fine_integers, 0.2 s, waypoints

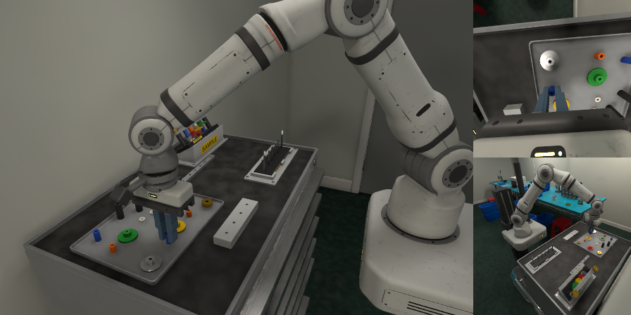R 538 327 34, 0 0 -100, 100 -3 0, 11. Base. Camera 207 726 457, 36 -81 -46, -92 -40 -2
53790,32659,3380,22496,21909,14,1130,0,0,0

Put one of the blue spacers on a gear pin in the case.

52094,26485,6380,22544,21889,-24,35,59,0,0
